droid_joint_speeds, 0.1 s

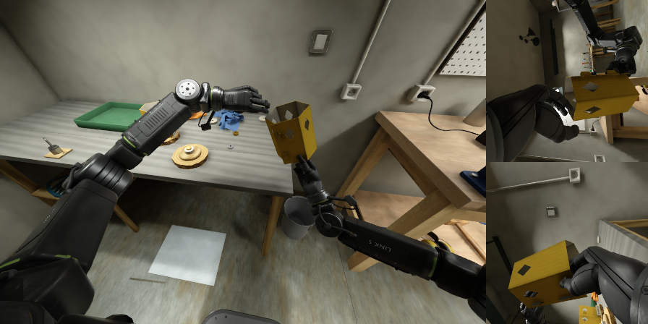R joints 51 51 -84 111 -85 -51 -91, 529 -99 973, 22 67 71, 98 -13 -18, 0, tips 11 36 103, 20 42 105, 6 44 105, -9 36 47, -18 35 43. L joints 73 36 -53 83 132 -51 -106, 604 33 1078, 59 -68 -43, 53 73 -43, 26, tips 13 -22 104, 20 -60 106, 5 -60 105, -8 -33 55, -18 -33 50. Torso joints 612. Base. Head 9 42. Camera 137 13 1289, 73 12 -67, 16 -99 0

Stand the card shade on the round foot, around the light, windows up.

[0.01, 0.01, 0.01, 0.00, 0.01, 0.01, 0.01, 1.00, 0.000, 0.000, 0.000, 0.000, 0.000, 0.000, 0.000, 0.000, 0.000, 0.000, 0.000, 0.000, 0.000, 0.000, 0.000, 0.02, -0.03, 0.00, -0.02, -0.02, 0.00, 0.02, 0.86, -0.020, 0.198, 0.062, 0.010, -0.077, 0.023, 0.010, -0.078, 0.031, 0.000, 0.000, 0.022, 0.000, 0.010, 0.011, 0.000, 0.000, 0.000, 0.00, 0.00, 0.00]
